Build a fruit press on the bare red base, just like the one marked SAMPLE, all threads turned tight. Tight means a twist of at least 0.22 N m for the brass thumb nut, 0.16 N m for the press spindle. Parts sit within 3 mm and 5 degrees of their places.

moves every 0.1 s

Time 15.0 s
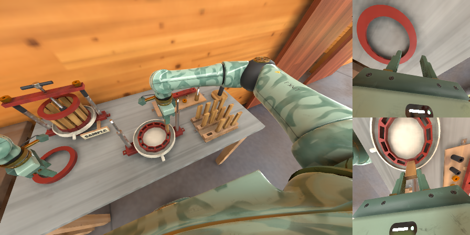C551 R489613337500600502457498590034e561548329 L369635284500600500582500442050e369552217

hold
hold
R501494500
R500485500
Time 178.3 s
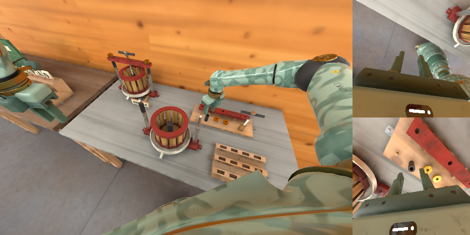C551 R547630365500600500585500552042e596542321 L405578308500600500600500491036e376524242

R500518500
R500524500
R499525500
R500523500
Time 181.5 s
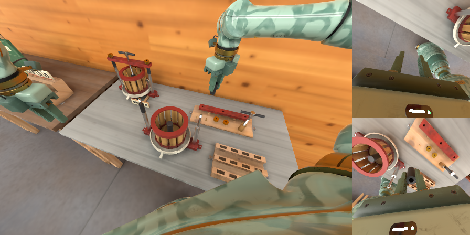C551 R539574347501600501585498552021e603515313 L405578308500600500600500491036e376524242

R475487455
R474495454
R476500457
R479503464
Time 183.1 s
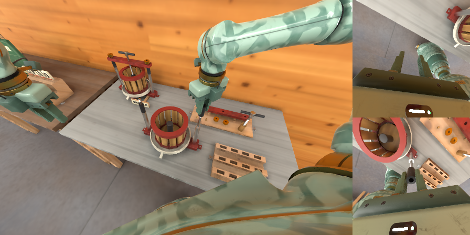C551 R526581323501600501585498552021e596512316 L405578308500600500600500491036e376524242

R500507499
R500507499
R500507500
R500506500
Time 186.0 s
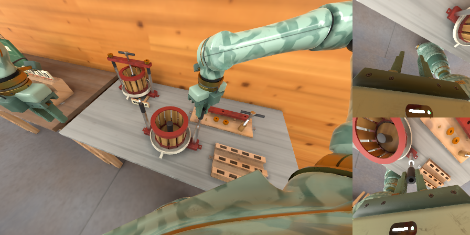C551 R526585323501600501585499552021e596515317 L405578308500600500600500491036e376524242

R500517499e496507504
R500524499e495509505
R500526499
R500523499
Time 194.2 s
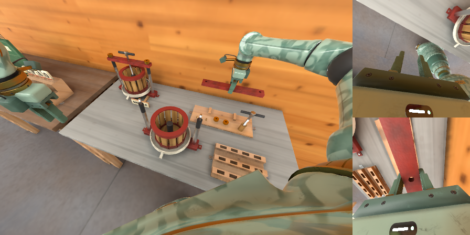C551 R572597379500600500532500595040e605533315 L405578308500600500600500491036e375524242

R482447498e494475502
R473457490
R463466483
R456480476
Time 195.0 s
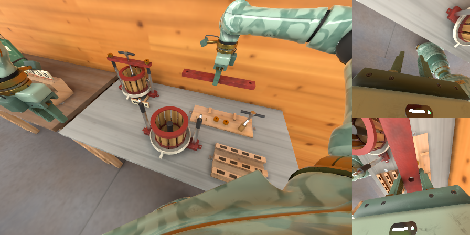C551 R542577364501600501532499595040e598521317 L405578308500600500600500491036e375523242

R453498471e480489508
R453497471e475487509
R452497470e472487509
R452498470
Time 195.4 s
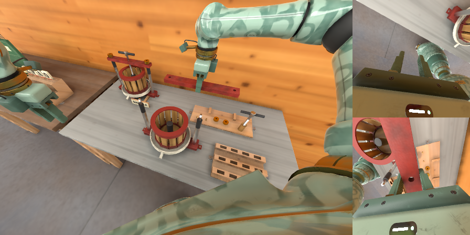C551 R523578351501600501532499595040e588516321 L405578308500600500600500491036e376524242

R453498471
R453497472
R454497472
R459499474
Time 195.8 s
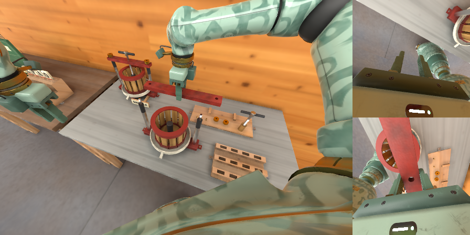C551 R504578339501600501532499595040e574512324 L405578308500600500600500491036e376523242

R465502478
R477508486
R490512494
R498508498
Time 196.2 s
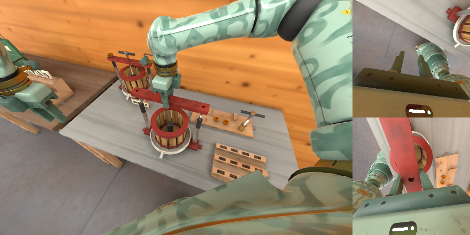C551 R494581333501600501532499595040e565513325 L405578308500600500600500491036e376523242

hold
hold
hold
hold
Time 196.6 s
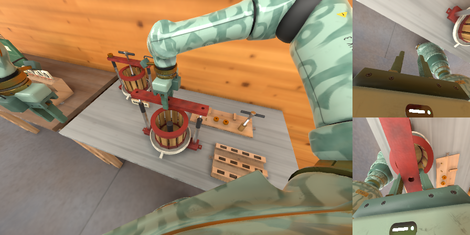C551 R494582333501600501532499595040e564513325 L405578308500600500600500491036e376523242

R501503500
R500507500
R500509499
R500507499
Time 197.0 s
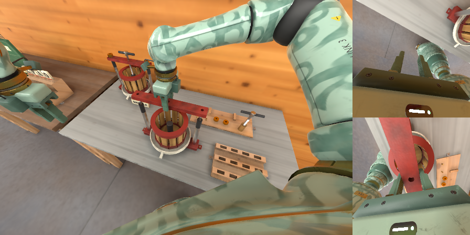C551 R494586333501600501532499595040e564515326 L405578308500600500600500491036e376523242

R501506499
R501505499
R501503501
R501500503
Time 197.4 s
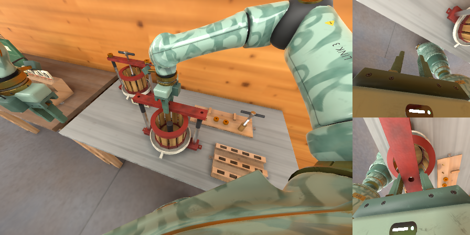C551 R494589333501600501532499595040e564517326 L405578308500600500600500491036e376523242

R500499502
R499499502
hold
hold
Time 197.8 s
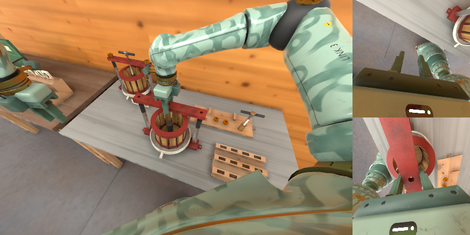C551 R494589334501600501532499595040e564517327 L405578308500600500600500491036e376524242

hold
R500499500
R501500499
R501502499
R501503498
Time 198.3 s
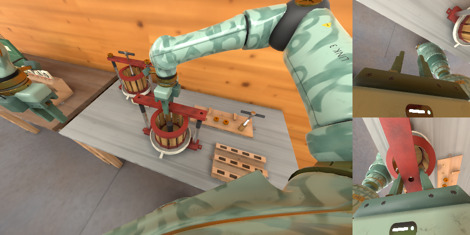C551 R494590333501600501532499595040e564518327 L405578308500600500600500491036e376523242

R501504499
R500504499
hold
hold
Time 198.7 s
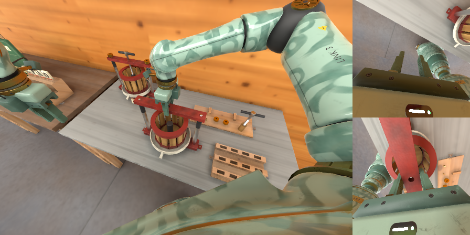C551 R494592333501600501532499595040e564519327 L405578308500600500600500491036e376523242

hold
hold
hold
R501498499
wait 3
R500500499
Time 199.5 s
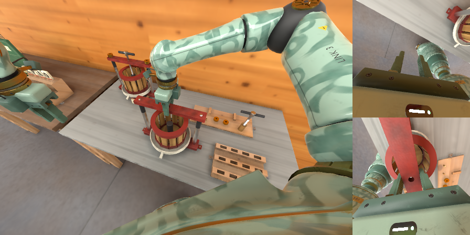C551 R494592333501600501532499595040e564519327 L405578308500600500600500491036e376523242

R500503499
R500505499
R501505499
R501502499
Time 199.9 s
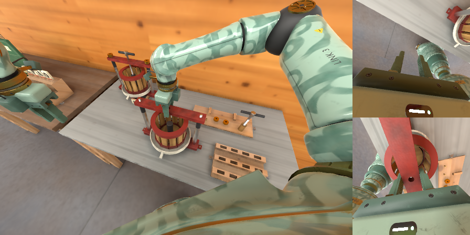C551 R494595333501600501532499595040e563521327 L405578308500600500600500491036e376523242

hold
hold
R500500499500500500514
hold
hold
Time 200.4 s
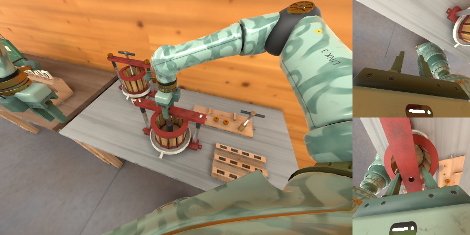C551 R494595333501600501532499595054e563521328 L405578308500600500600500491036e376524242

hold
R500495500
R500485499
R504474500500500500492
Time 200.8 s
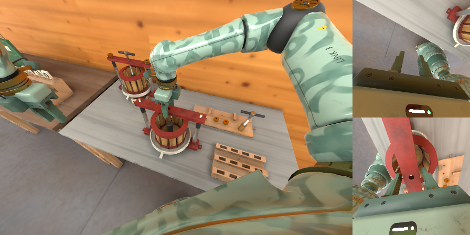C551 R494591333501600501532499595054e564519327 L405578308500600500600500491036e376524242

R511466501
R523470502
R539484504
R550495506
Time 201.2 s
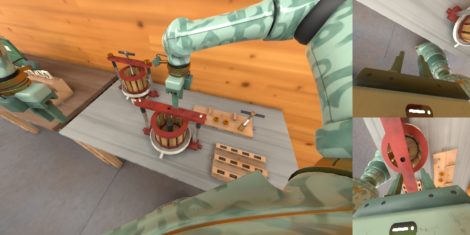C551 R506582335501600501532499595046e574514324 L405578308500600500600500491036e376524242

R554499507500499499500
R554500506500499499500
R555501506
R555500506
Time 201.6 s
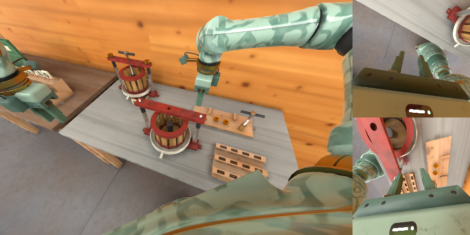C551 R528581338500600501531499595046e595517318 L405578308500600500600500491036e376524242

R554500506e542510476
R554500506e539511474
R554500506e536514473
R555500507e534514471
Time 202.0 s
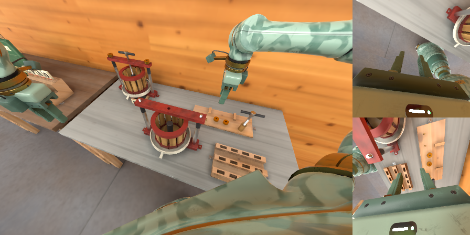C551 R551581341500600501531499595046e613522307 L405578308500600500600500491036e376524242

R554500507
R554501507
R554501506
R554503506
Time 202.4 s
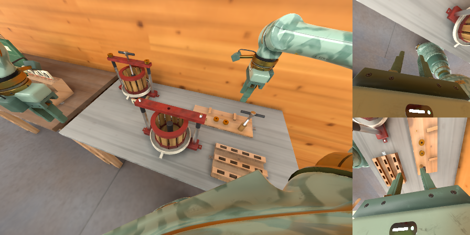C551 R573581345500600501531499595046e624529295 L405578308500600500600500491036e376524242

R553509506500499499500
R549518506
R544529506
R534535505
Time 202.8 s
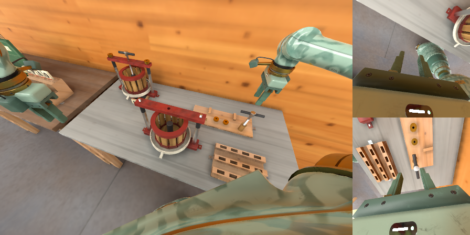C551 R592590348500600500530500595046e630536286 L405578308500600500600500491036e375524242

R524538503
R516533502
R511525501
R506515500
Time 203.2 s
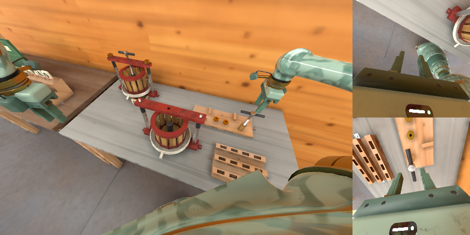C551 R598603349500600500530500595046e631538284 L405578308500600500600500491036e376523242

hold
hold
R500500500
hold
R500505500
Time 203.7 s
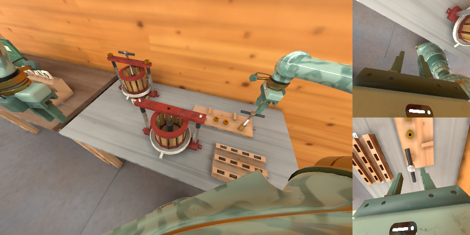C551 R598604349500600501530499595046e631538284 L405578308500600500600500491036e376523242

R500514500500501500500
R500523500
R500526500
R500525500
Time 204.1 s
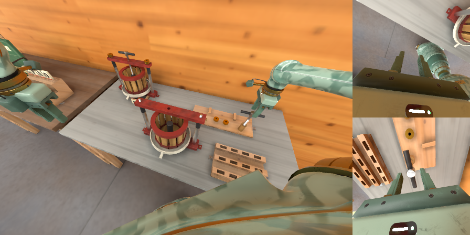C551 R598612349500600500531500595046e630539286 L405578308500600500600500491036e376523242

R500522499501501500500
R500515499
R500507500
hold
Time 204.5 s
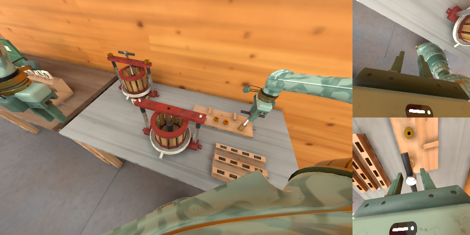C551 R598619349500600501532499595046e629539288 L405578308500600500600500491036e376523242

hold
R500499499500500500460
R500499499500500500460
R499499500500500500460
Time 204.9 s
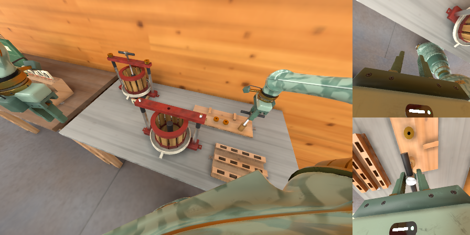C551 R598619349500600501532499595023e629539288 L405578308500600500600500491036e376523242

R499500500500500500490
R500500500500500500490
R500500499500500500490
hold
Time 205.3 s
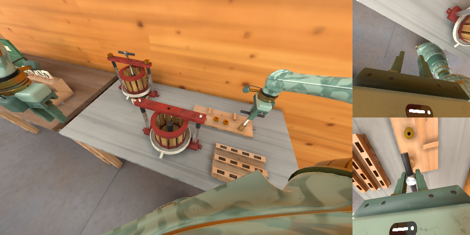C551 R597619349500600501532499595023e629539288 L405578308500600500600500491036e376524242

hold
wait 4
R500500500
hold
hold
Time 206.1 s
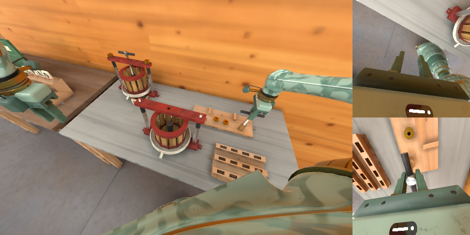C551 R597619349500600500532499595023e629539288 L405578308500600500600500491036e376524242

R500490500
R500479500
R500468500
R499461499500499500500
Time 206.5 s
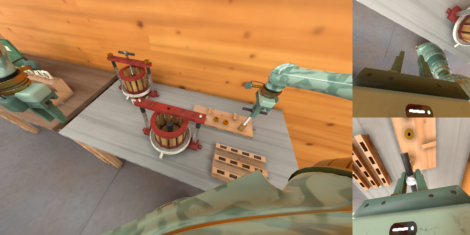C551 R598612349500600501532499595023e630539286 L405578308500600500600500491036e375523242

R496458500500495500500
R493458499500490500500
R487460498499481500500
R481461497499473500500
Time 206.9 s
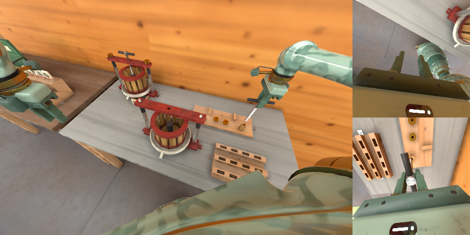C551 R595595349500600501517499599023e631538285 L405578308500600500600500491036e375523242

R477461497500468500500
R477462497500467500500
R477462497500467500500
R478462497500467500500
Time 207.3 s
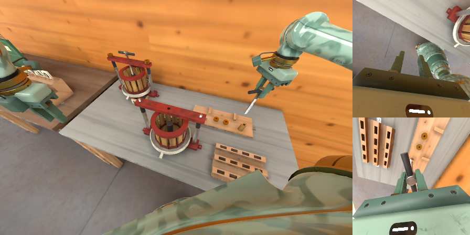C551 R586579347501600501471499596023e629534288 L405578308500600500600500491036e376523242

R477462497500467500500
R477462497499468500500e489481513
R477461497499468500500e489477513
R477462497500468500500e488481514
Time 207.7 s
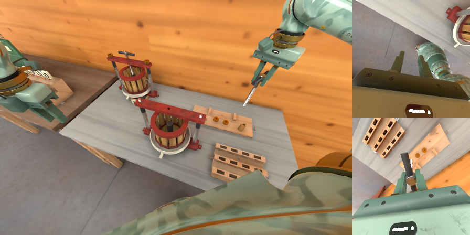C551 R577563346501600501430500572023e625527294 L405578308500600500600500491036e376524242

R475466496500468500500e487483514
R472469496500468500500e485480514
R466474495500468500500e482480516
R459479494500468500500
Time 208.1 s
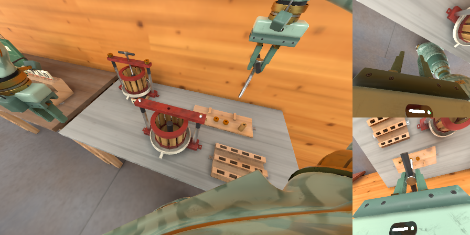C551 R565550344501600501405501531023e618519300 L405578308500600500600500491036e375523242

R452487493500469500500
R448493493500470500500
R447497493500472500500
R445499492500472501500
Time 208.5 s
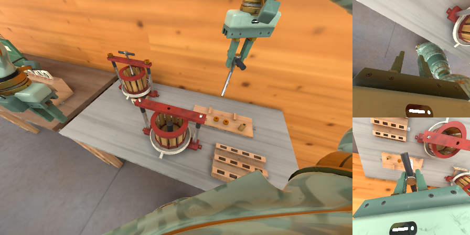C551 R544546341502600502401503487023e606513310 L405578308500600500600500491036e376523242

R445499492500472501500
R446499493500473501500
R445500493500473501500
R445500492500473501500
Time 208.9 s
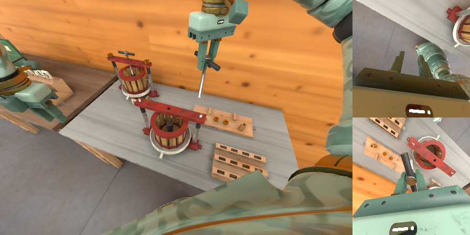C551 R521547337502600502414502448023e588512320 L405578308500600500600500491036e376523242

R445499492500472501500
R448500493501473501500
R455506494501478501500
R465513495500483501500
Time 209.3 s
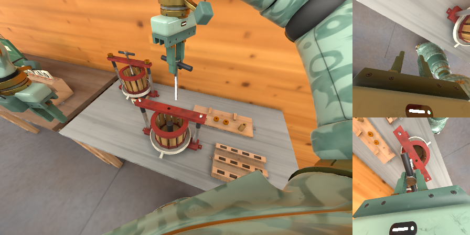C551 R499547334502600502440503420023e568514325 L405578308500600500600500491036e376523242

R480517497500490501500
R492517499
R499511500
R501503500500500500500
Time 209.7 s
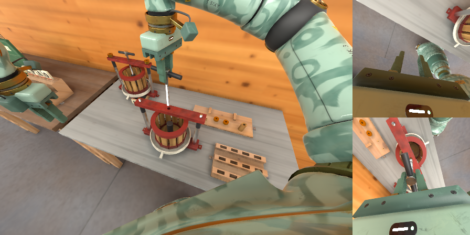C551 R493554333501600502448502415023e563519327 L405578308500600500600500491036e376523242

hold
hold
R501503500
R501507500
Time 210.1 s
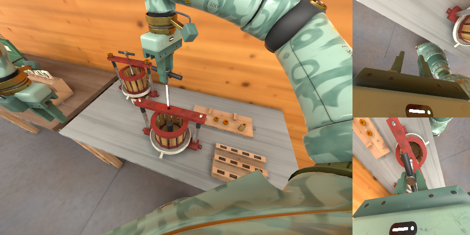C551 R494555333501600502448502415023e563520327 L405578308500600500600500491036e376523242

R501508499
R501507499
R500506499
R500505499
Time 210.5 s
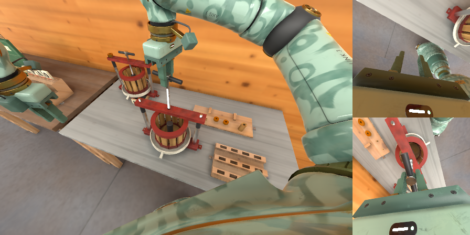C551 R494558333501600502448502415023e564522328 L405578308500600500600500491036e376523242

R500505500
R500505500
hold
R501500499
